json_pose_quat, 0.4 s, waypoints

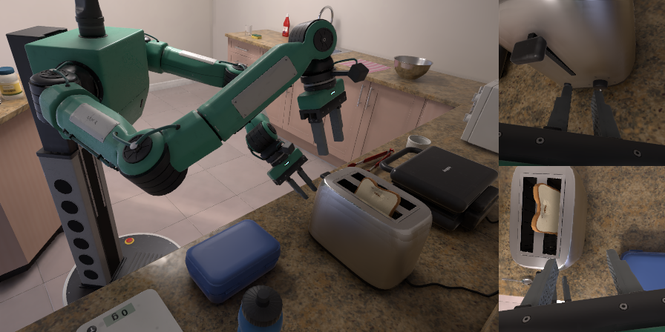R 734 -353 334, 33 -12 -94, -55 -83 -8, 60. L 732 -206 94, 72 -29 -63, -67 -53 -52, 24. Camera 601 -971 648, -5 84 -53, 99 9 5
{"right": {"position": [0.734, -0.353, 0.334], "rotation": [0.012, 0.940, -0.291, 0.177], "gripper": 0.060}, "left": {"position": [0.732, -0.206, 0.094], "rotation": [0.075, -0.765, 0.478, -0.424], "gripper": 0.024}}

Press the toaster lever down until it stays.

{"left": {"position": [0.750, -0.185, 0.174], "rotation": [-0.058, -0.857, 0.426, -0.286], "gripper": 0.000}}
